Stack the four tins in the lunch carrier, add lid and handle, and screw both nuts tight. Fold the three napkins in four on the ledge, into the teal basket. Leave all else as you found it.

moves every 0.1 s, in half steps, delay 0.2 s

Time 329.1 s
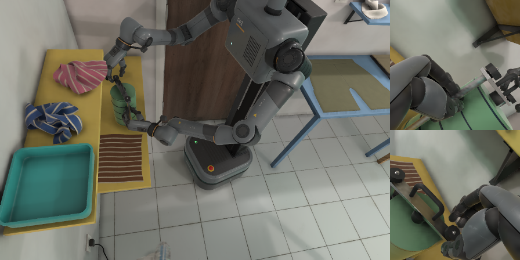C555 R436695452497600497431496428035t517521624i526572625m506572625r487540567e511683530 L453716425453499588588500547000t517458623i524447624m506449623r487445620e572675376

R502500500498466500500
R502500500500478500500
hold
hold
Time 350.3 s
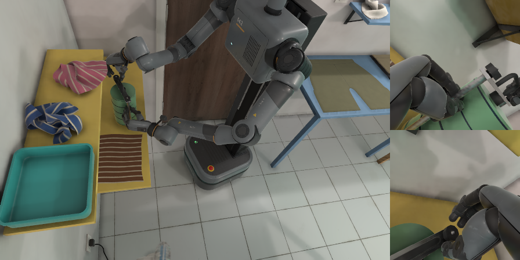C555 R436695453496600502409496541035t517521623i526572624m506572624r487540567e513684505 L453716425453500588588500547000t517458623i524447625m506449624r487445621e572674376

R502500498500464500500e502506538
R502498500500462500500
R502498500500462500500
R502500500500464500500
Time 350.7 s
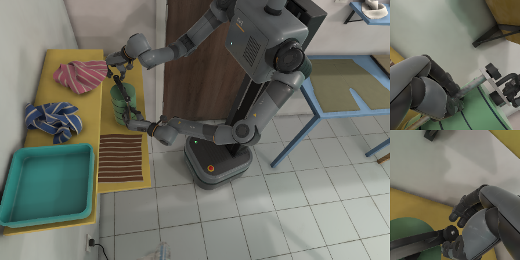C555 R436695453496600501401496517035t517521623i526572624m506572624r487540567e513685512 L453716425453500588588500547000t517458623i524447624m506449624r487445621e571674376

R502498500500462502500
R502500498500462500500
R502498498498464500500
R502498500498464500500
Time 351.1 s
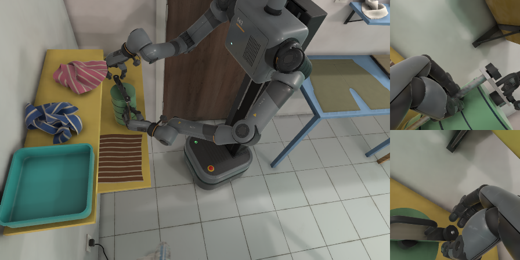C555 R436695453496600500401496489035t517521623i526572624m506572624r487540567e513686519 L453716425453500588588500547000t517458623i524447624m506449624r487445621e571674376

R502498500500462500500
R502498500500462500500
R502500500500464500500
R502500500500464500500
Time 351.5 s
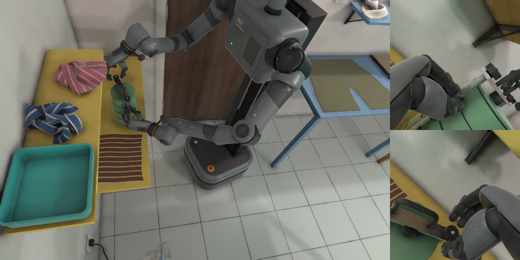C555 R436695453496600499408496462035t517521623i526572624m506572624r487540567e513685524 L453716425453500588588500547000t517458623i524447624m506449624r487445621e571674376

R502498498498462500500
R502498500498464500500
R502498500500464500500
R502500500500464500500
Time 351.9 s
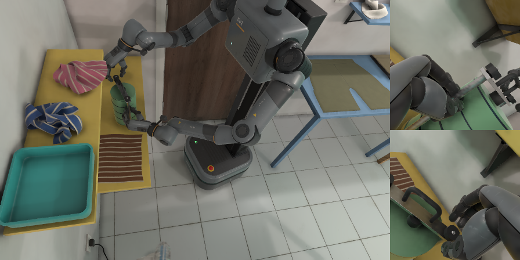C555 R436695453497600497422496438035t517521623i526572624m506572624r487540567e512684529 L453716425453500588588500547000t517458623i524447624m506449624r487445621e571674376

R502500500500464500500
R502500500500462500500
R502500498500462500500
R502500500500466500500
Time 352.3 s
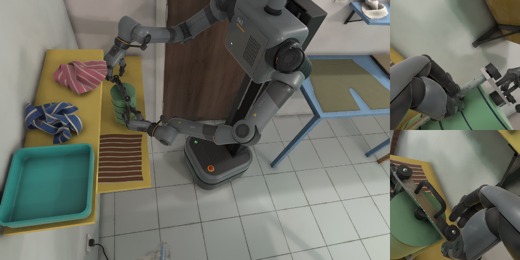C555 R436695453497600497442496419035t517521623i526572624m506572624r487540567e509681532 L453716425453500588588500547000t517458623i524447624m506449624r487445621e571674376

R502498500498480500500
hold
R502500500500500498500
hold
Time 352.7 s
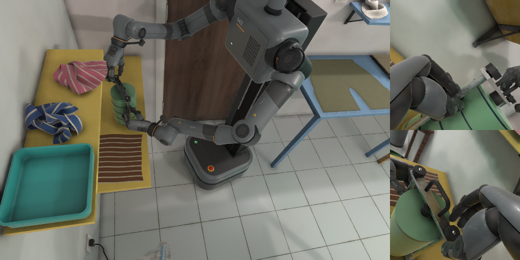C555 R436695453498600496456495410035t517521623i526572624m506572624r487540567e507679533 L453716425453500588588500547000t517458623i524447624m506449624r487445621e572674376

hold
Rt500502500i500499500m500497500
R502500500500498502500t500505500i500496500m500495500
hold
Rt500504500i500497500m500495500
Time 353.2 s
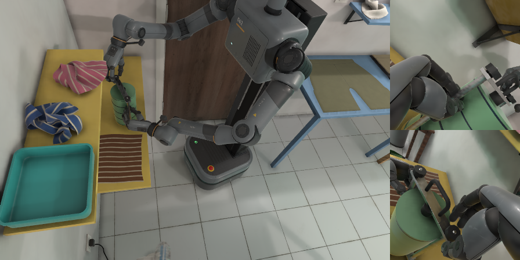C555 R436695453498600496456496410031t517523623i526571624m506570624r487540567e507679533 L453716425453500588588500547000t517458623i524447624m506449624r487445621e572674376

Rt500504500i500497500m500495500
Ri500497500m500495500
Rt500504500i500497500m500495500
Rt500498500i500497500m500500499
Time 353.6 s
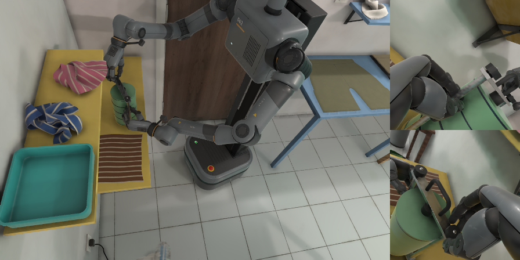C555 R436695453498600496456495410022t517527624i525567624m506564625r487540567e507679533 L453716425453500588588500547000t517458623i524447624m506449624r487445621e571674376

Rt500498500i500497501m500501500
R502498500500504500500i500497501
R502498500500516500500i500495500
R502498498500530500500t500502500i500498500m500499500
R500498500500536500500t501509498i500495498m500495498r500500499
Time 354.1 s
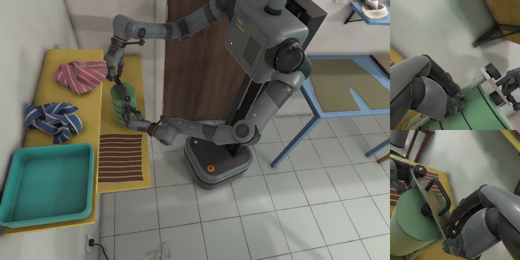C555 R436695453498600496454495411022t517526624i525563625m506565625r487540567e508680533 L453716425453500588588500547000t517458623i524447624m506449624r487445621e572674376

R500498500500538500500t501517496i499492497m500492497r500500497
R500498500500538500500t502518495i499491497m500492497
R500498500500536502500t501514497i499493498m500494498r500500497
R500498500500536502500r500500497
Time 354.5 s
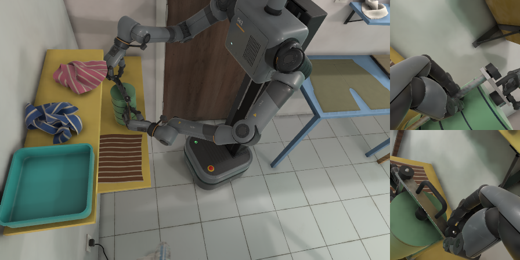C555 R436695453497600497432496426017t517529623i525561625m506563624r487540565e511682531 L453716425453500588588500547000t517458623i524447625m506449624r487445621e571674376

R500498502502538500500r500500497
R500498502502538500500t502515495i499491497m500494497r500500497
R500498502500538500500t501513496i499492497r500500497
R500498502500538500500t501515495i499491497
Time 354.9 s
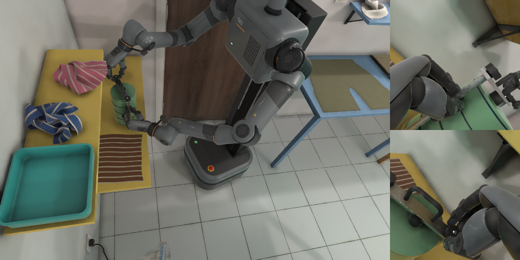C555 R436695453496600498415496448017t517529624i525562625m506563624r487540561e513685527 L453716425453500588588500547000t517458623i524447624m506449624r487445621e571674376

R500498502500536502500t501517495i499490497m500493497r500501498
R500498502500536502500t502519494i499489496m500492497
R500496502502538500500r500501499
R500496502502538500500r500501499
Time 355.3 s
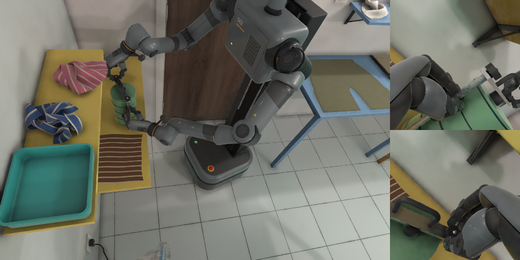C555 R436695453496600498404495473016t517529623i525561625m506563624r487541558e514686522 L453716425453500588588500547000t517458623i524447624m506449624r487445621e572674376

R500496502500536500500r500501499
R502496504500536500500
R502496504500538500500
R500496502502538500500e491494473
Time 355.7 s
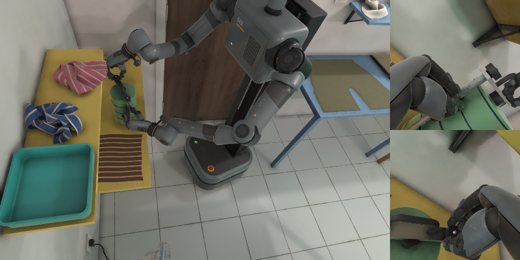C555 R436695453496600500400496500016t517529623i525561624m506562624r487542557e514686515 L453716425453500588588500547000t517458623i524447624m506449624r487445621e572674376

R500496502502536500500
R500496504500536500500
R502496504500536502500
R502496504500522502500
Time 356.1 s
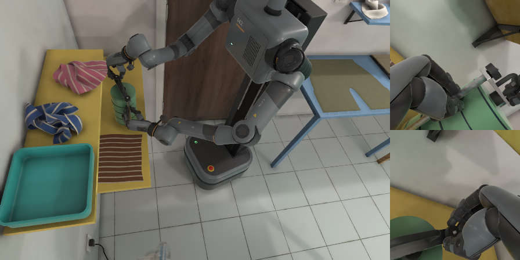C555 R436695453496600501404496528016t517529623i525561624m506562624r487542557e513685509 L453716425453500588588500547000t517458623i524447624m506449624r487445621e572675376

R500496502500508500500
hold
hold
Rt504515496i499493498m500495498
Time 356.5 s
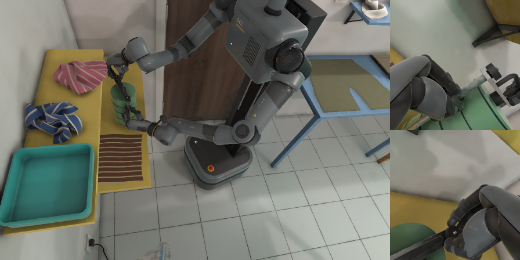C555 R436695453496600502409496541016t514528623i525561624m506562624r487542557e513684506 L453716425453500588588500547000t517458623i524447625m506449624r487445621e571675376

Rt501505499i500498499m500498499
R502496504t500499500i500501500m500501500
Rt500499500i500501500m500501500
Rt500499500i500502500m500502500
Rt499499500i500502500m500503500
Rt500495500i501506500m500506500r500499501
Rt501493500i501509500m500507500r500499505
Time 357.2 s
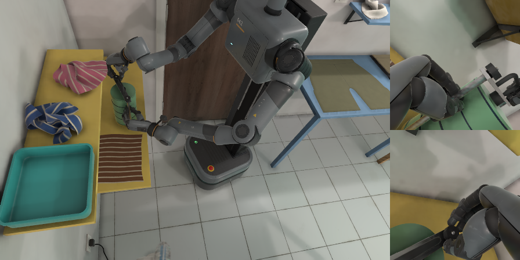C555 R436695453496600502409495541022t515525624i525564625m506564624r487542557e513684506 L453716425453500588588500547000t517458623i524447625m506449624r487445621e572675376

Rt502496500i501507500r500499505
Rt502499500m500503500r500499506
Rt501501500r500499505
hold
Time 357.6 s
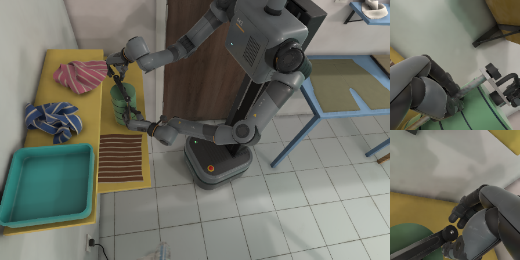C555 R436695454496600502409495541035t516520624i526572625m506571624r487541561e513685506 L453716425453500588588500547000t517458623i524447625m506449624r487445621e572675376

Rr500500502
R502496498r500500501 Lt506476489
R502494498500498500500r500500501
R502496498500484500500
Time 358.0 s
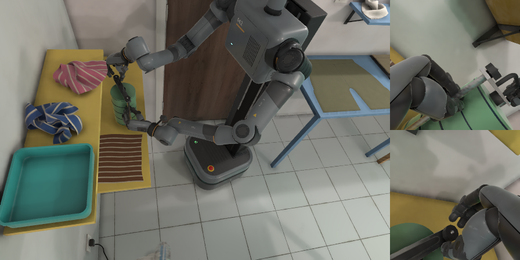C555 R436695454496600502409496541035t516521624i526572625m506572624r487540566e512684506 L453716425453500588588500547000t517458623i524447625m506449624r487445621e572675376

R500500500502470500500
R502500502502464500500
R502500500500462500500
R502498498498462500500
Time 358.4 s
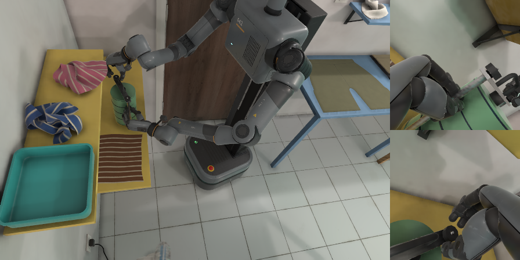C555 R436695453496600502403495523035t516521624i526572625m506572624r487540567e513685510 L453716425453500588588500547000t517458623i524447624m506449624r487445621e572675376

R502498498500464500500
R502498500500464500500
R502500500500464500500e500498536
R502498500500462500500
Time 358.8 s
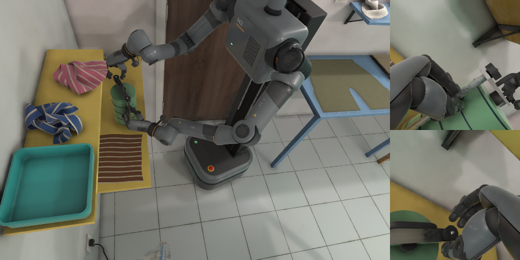C555 R436695453496600501400496499035t516521624i526572625m506572624r487540567e513686515 L453716425453500588588500547000t517458623i524447625m506449624r487445621e572675376

R502498500500462500500
R502500500498464500500
R502498498498464500500
R502500498500464500500
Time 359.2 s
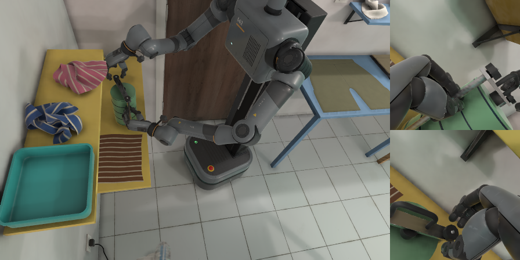C555 R436695453496600499405495468035t516521624i526572625m506572624r487540567e513686524 L453716425453500588588500547000t517458623i524447624m506449624r487445621e572674376

R502498500500462500500
R502498500500462500500
R502498500500464500500
R502500500500464500500
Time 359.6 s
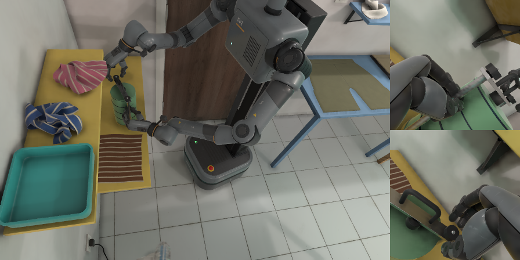C555 R436695453496600498416496446035t516521624i526572625m506572624r487540567e512685527 L453716425453500588588500547000t517458623i524447624m506449624r487445621e572674376

R502500500498464500500
R500500500498462500500
R500500500500462500500
R502500500500462500500
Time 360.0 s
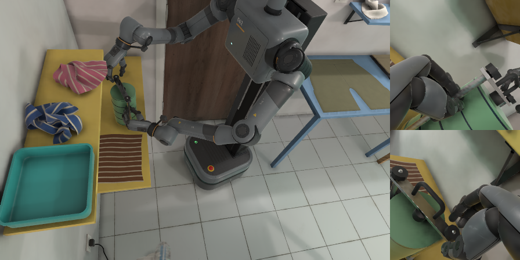C555 R436695453497600497436495423035t516521624i526572625m506572624r487540567e510682532 L453716425453500588588500547000t517458623i524447625m506449624r487445621e572674376

R502500500500466500500
R502498500500480500500
hold
hold
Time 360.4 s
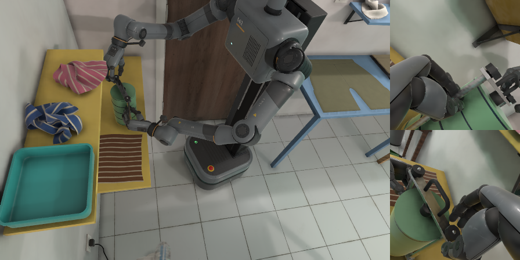C555 R436695453497600496455495411035t516521624i526572625m506572624r487540567e507679533 L453716425453500588588500547000t517458623i524447624m506449624r487445621e572674376

R502500498500500498500t500503500i500498500m500498500
Rt500506500i500495500m500496500
Rm500496500
Rt500505500i500495500m500496500
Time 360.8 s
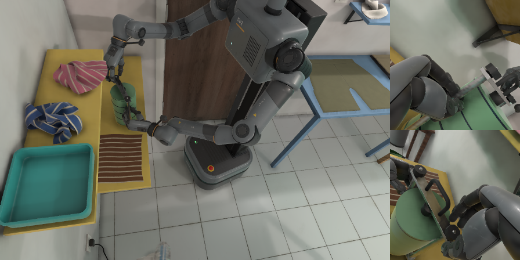C555 R436695453498600496456496410030t516523624i526570625m506570624r487540567e507678533 L453716425453500588588500547000t517458623i524447624m506449624r487445621e572674376

Rt500504500i500495500m500496500
Rt500504500i500495500m500496500
R502500500t500499500i500495500m500496500
Ri500500499m500496500
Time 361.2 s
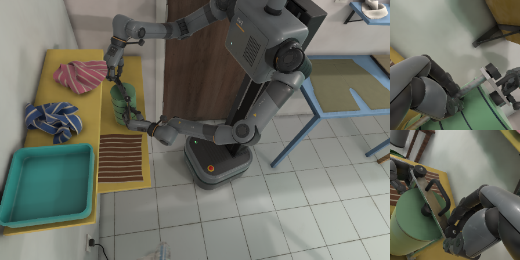C555 R436695453498600496456496410021t516527624i525564625m506565624r487540567e507678533 L453716425453500588588500547000t517458623i524447625m506449624r487445621e572674376

Ri500500499m500495500
R502500500500502500500t501507498i500496499m500499499
R502498500500516500500t501514497i499493499m500497498r500500497
R502498500500530500500t501512497
R502498500500536500500t502512497m500495498r500500497
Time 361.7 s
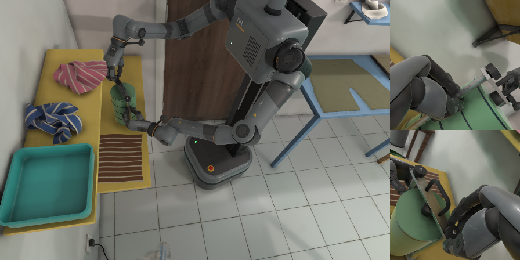C555 R436695453498600496454496411019t516527623i525563624m506563624r487540566e507679533 L453716425453500588588500547000t517458623i524447624m506449624r487445621e572674376

R500498500500536502500t502514497i499492498m500494498r500500497
R500498500500538502500t502514496r500500497
R502498500500538500500r500500497
R500498500500538500500i499491497r500500497
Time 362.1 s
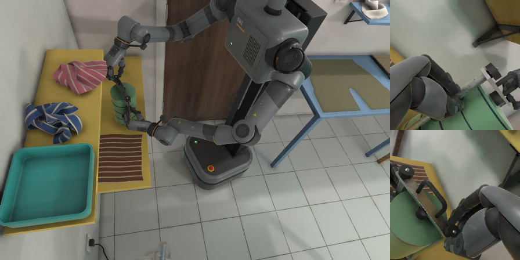C555 R436695453497600496433495426017t516529623i525563625m506562624r487540562e511682532 L453716425453500588588500547000t517458623i524447625m506449624r487445621e572674376

R500498500502536500500
R500498500502536500500r500501498
R500498502500536500500
R502498502500538502500
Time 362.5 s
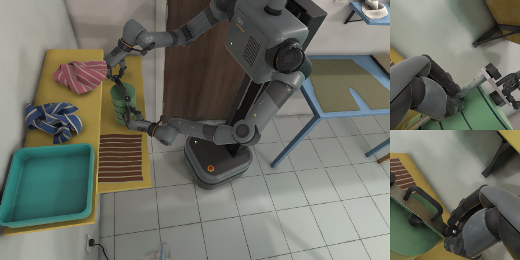C555 R436695453497600498415496447017t516529623i525563625m506562624r487540559e512684528 L453716425453500588588500547000t517458623i524447624m506449624r487445621e572674376

R502498502502538502500r500501499
R500498502502538500500t502517495i499490497m500494497
R500498502500536500500r500501499
R502498502500536500500t503519495i499489497m500493497r500501499
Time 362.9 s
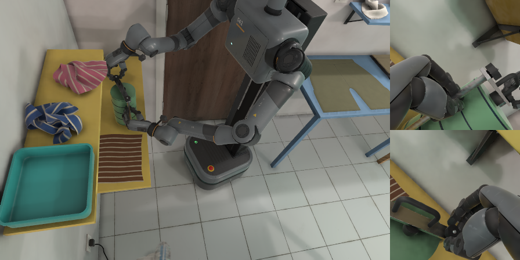C555 R436695453496600499404496473017t516529623i525563625m506562624r487542558e513686522 L453716425453500588588500547000t517458623i524447624m506449624r487445621e572674376

R500496502500538500500t503521494i499488496
R500496502500538500500
R500498502502536500500t502518494i499489496
R502496502502536500500t502520493i499488496m500493497
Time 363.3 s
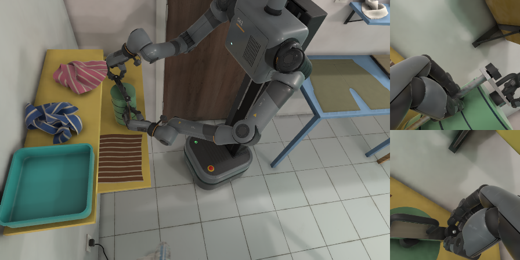C555 R436695453496600500400496501016t517529624i525563625m506561624r486543557e514686516 L453716425453500588588500547000t517458623i524447624m506449624r487445621e572674376

R502496504500538500500
R500496504500538500500
R500496504502534500500
R500496502502522500500
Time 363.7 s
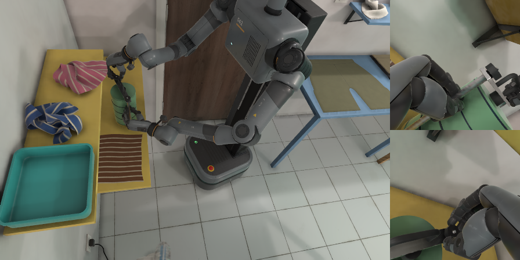C555 R436695453496600501404496528016t517529623i525562625m506561624r486543556e513685509 L453716425453500588588500547000t517458623i524447624m506449624r487445621e572674376

hold
hold
R502496504
hold
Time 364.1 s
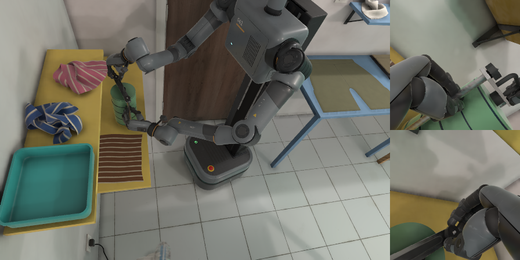C555 R436695453496600502409496541017t515528623i525562625m506561624r486543556e513684506 L453716425453500588588500547000t517458623i524447625m506449624r487445621e571674376

hold
Rt503516495i499491497m500496498
Rt501506499i500497499m500498499
Rt500499500i500501500m500501500
Rt500499500
Rt500499500i500502500m500502500
Rt500499500i500503500m500503500
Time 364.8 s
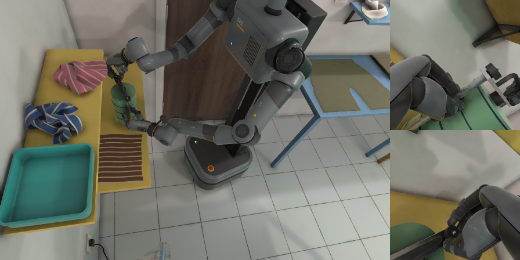C555 R436695453496600502409496541020t516526624i525563625m506562624r486543556e513684506 L453716425453500588588500547000t517458623i524447624m506449624r487445621e571674376

Rt500496499i501507500m500507500r500499502
Rt500494499i501508500m500508500r500499505
Rt501496500m500507501r500498506
Rt501499500r500498506
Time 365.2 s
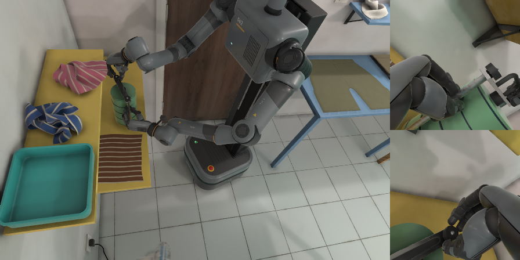C555 R436695454496600502409496541028t516523623i525568625m506567624r487542558e513684506 L453716425453500588588500547000t517458623i524447624m506449624r487445621e571674376

Rr500499505
hold
Rr500500502
R502496500
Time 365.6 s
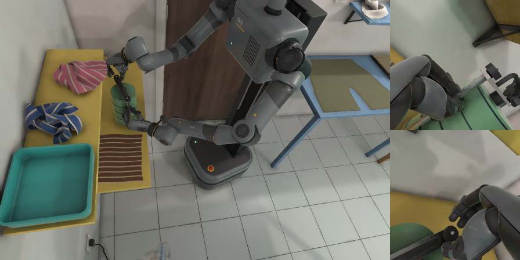C555 R436695454496600502409496541035t516521623i526572625m506572625r487540565e513684506 L453716425453500588588500547000t517458623i524447624m506449624r487445621e571674376

R500494500500498500500r500500501
R500496498500484500500e496502520
R502500498500470500500
R502500500500464500500
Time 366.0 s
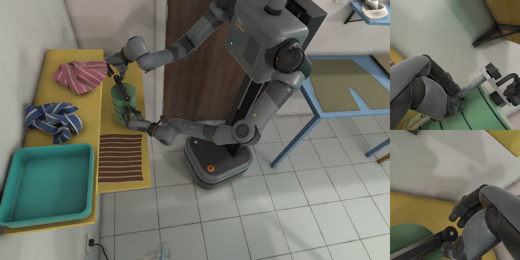C555 R436694453496600502407496536035t516521623i526572625m506572625r487540567e512684507 L453716425453500588588500547000t517458623i524447624m506449624r487445621e571674376

R502500500498462500500
R502500500498462500500
R502500500500464500500
R502498498500464502500
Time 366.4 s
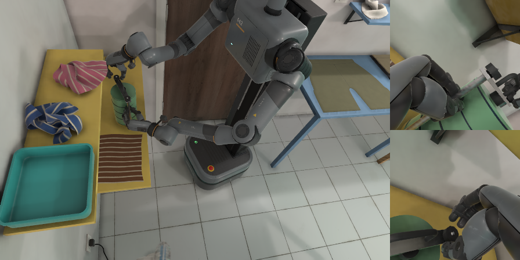C555 R436695453496600501401496513035t516521623i526572625m506572625r487540567e513685513 L453716425453500588588500547000t517458623i524447625m506449624r487445621e572675376

R502498500500462500500
R502498500500462500500
R502498500500464500500
R502500498498464500500
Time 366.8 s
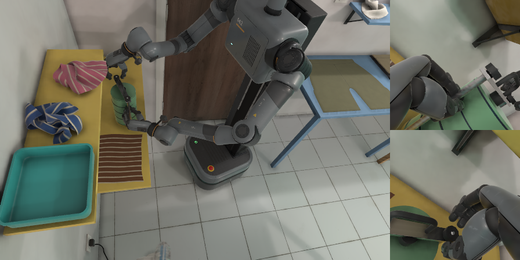C555 R436695453496600500402496482035t516521623i526572625m506572625r487540567e513686521 L453716425453500588588500547000t517458623i524447624m506449624r487445621e572674376

R502498498498462500500e495492532
R502498500500462500500
R502498502500464500500 L502498498
R502500500500464500500
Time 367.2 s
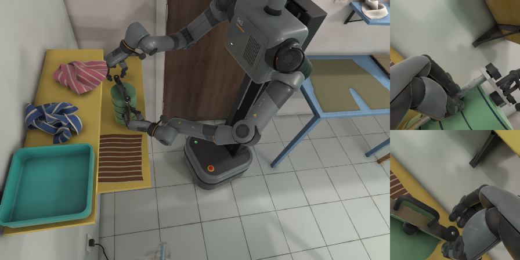C555 R436695453496600498409496458035t516521623i526572625m506572625r487540567e513685525 L453716425453500588588500547000t517458623i524447624m506449624r487445621e572674376

R502500498500464500500
R502498500498464500500
R502498500498462500500
R502500500500462500500
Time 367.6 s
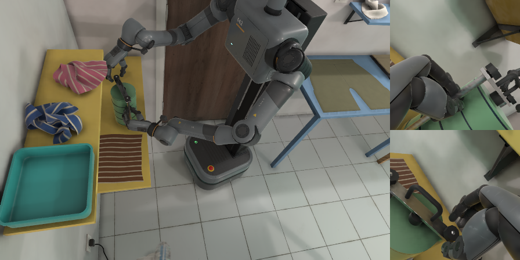C555 R436695453497600497426496433035t516521623i526572625m506572625r487540567e511683531 L453716425453500588588500547000t517458623i524447625m506449624r487445621e572674376

R502500500500464500500
R502500500500464500500
R502500500500466500500
R500498500500478500500
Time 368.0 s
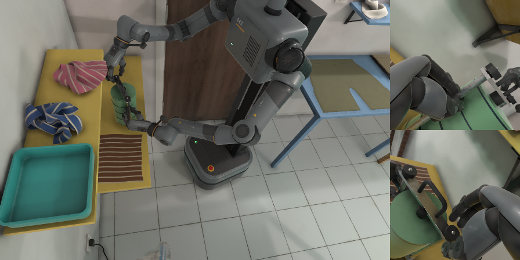C555 R436695453498600496448496415035t516521623i526572625m506572625r487540567e508680534 L453716425453500588588500547000t517458623i524447625m506449624r487445621e572674376

hold
hold
hold
R504500500t500504501i500495500m500495500
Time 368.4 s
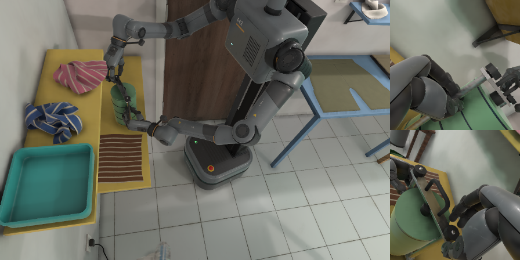C555 R436695453498600496456496410035t516521623i526572625m506572625r487540567e507678534 L453716425453500588588500547000t517458623i524447625m506449624r487445621e572674376

R506500501
Rt500504500i500495500m500495500
Rt500506500i500495500m500495500
Ri500495500m500495500
Rt500504500i500495500m500495500
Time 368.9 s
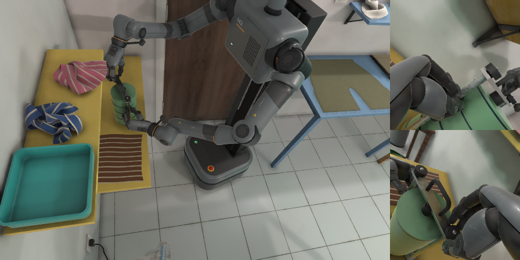C555 R437695453498600496456496410025t517525624i525567625m506567625r487540567e507678534 L453716425453500588588500547000t517458623i524447625m506449624r487445621e572674376

Rt500499500i500495500m500494500
Rt501506499i500498500m500498499
Rt502514496i500495498m500495497r500500498
R502500500500502500500t502522493i499492496m500492495r500500497
R502500500500516500500t502522493i499490497m500491496
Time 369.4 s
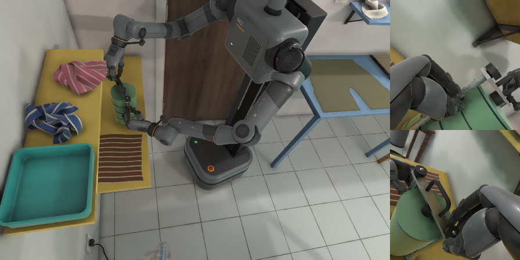C555 R437695453498600496456496410018t517528624i525563625m506562625r487540566e507678534 L453716425453500588588500547000t517458623i524447625m506449624r487445621e572674376

R502498498500530500500t502521493i499489497m500490496r500500497
R502498498500536500500r500500497
R500498498500538500500r500500497
R500498500500538500500t503521493r500500497
